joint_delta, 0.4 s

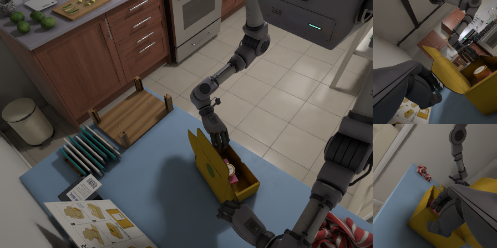R joints -23 -1 104 60 -72 -98, 265 -81 75, 19 35 -92, 15 91 37, 30, tips 15 25 124, 23 70 125, 5 70 125, -13 70 122, -33 71 109. L joints 25 13 49 91 -95 -115, 471 153 148, 10 -69 -72, 10 72 -68, 13, tips 15 -33 124, 22 -61 125, 5 -61 125, -12 -61 122, -31 -62 110. Torso joints 736. Base. Camera 730 317 963, -38 -51 -78, -76 65 -6

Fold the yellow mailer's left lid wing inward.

R517504451512517472491t500504500i500495500m500495500r500494500l501494500 L480504530508501511499t500500500i500500500m500501500r499499500l500500500
